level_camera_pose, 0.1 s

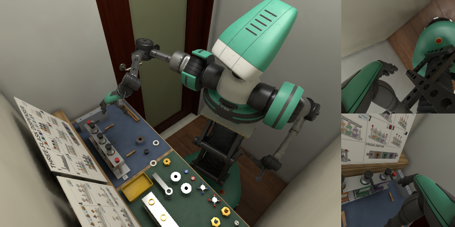R -263 756 663, 0 100 0, -98 0 18, 96, tips 15 -12 123, 24 105 124, 6 106 125, -10 40 66, -21 39 60. L 470 1098 600, -38 54 75, -70 -70 15, 96, tips 15 12 123, 21 -106 124, 4 -106 125, -13 -107 122, -28 -104 102. Base. Camera 1846, 0 76 66, 100 0 0
R434689416500600500402500518096t500500500i500500500m500500500r500500500l500500500 L617775400462554575430430515096t500500500i500500500m500500500r500500500l500500500 B500500500

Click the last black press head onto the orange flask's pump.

R435689423500600500400500503096i500500501
